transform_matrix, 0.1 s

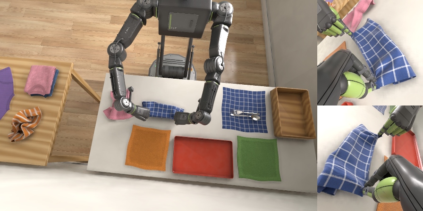R 614 -173 59, -1 0 -100, 12 99 0, 0, tips 14 39 125, 17 51 126, 6 45 63, -10 43 55, -22 41 51. L 618 47 55, 0 2 -100, 12 99 2, 0, tips 11 -40 125, 17 -51 126, 6 -45 63, -10 -43 56, -22 -42 51. Base. Camera 869 -60 1125, -29 -3 -96, -10 99 0
right matrix: -0.993 0.120 -0.006 0.614 0.120 0.993 0.001 -0.173 0.006 0.001 -1.000 0.059; gripper: 0.000; thumb: 0.014 0.039 0.125; index: 0.017 0.051 0.126; middle: 0.006 0.045 0.063; ring: -0.010 0.043 0.055; little: -0.022 0.041 0.051
left matrix: -0.993 0.122 0.003 0.618 0.122 0.992 0.015 0.047 -0.001 0.016 -1.000 0.055; gripper: 0.000; thumb: 0.011 -0.040 0.125; index: 0.017 -0.051 0.126; middle: 0.006 -0.045 0.063; ring: -0.010 -0.043 0.056; little: -0.022 -0.042 0.051
base: 0.000 0.000 0.000

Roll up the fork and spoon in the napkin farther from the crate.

right matrix: -0.993 0.120 -0.003 0.617 0.120 0.993 0.000 -0.175 0.003 0.000 -1.000 0.054; thumb: 0.020 0.076 0.108; index: 0.024 0.018 0.107; ring: -0.010 0.044 0.055; little: -0.021 0.041 0.051
left matrix: -0.993 0.120 0.005 0.619 0.121 0.993 0.017 0.047 -0.003 0.018 -1.000 0.052; thumb: 0.020 -0.074 0.108; index: 0.023 -0.019 0.108
